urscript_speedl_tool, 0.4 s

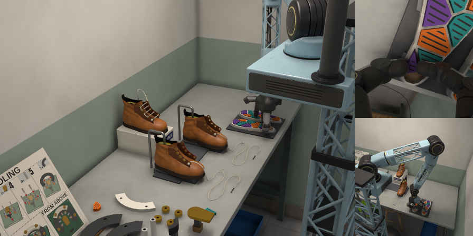R 371 913 1688, -1 100 5, 9 -5 99, 10, tips 0 -20 159, 30 113 166, 0 13 161, -30 112 167. Camera 945, -1 45 89, 100 3 0

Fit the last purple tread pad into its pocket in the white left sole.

speedl(in_tool([0.000, 0.000, 0.002, 0.00, 0.00, 0.00]), a=5)
rq_move(244)
set_thumb([0.000, -0.005, 0.004])
set_index([0.000, 0.000, 0.000])
set_middle([0.000, 0.008, 0.004])
set_ring([0.000, 0.000, 0.000])
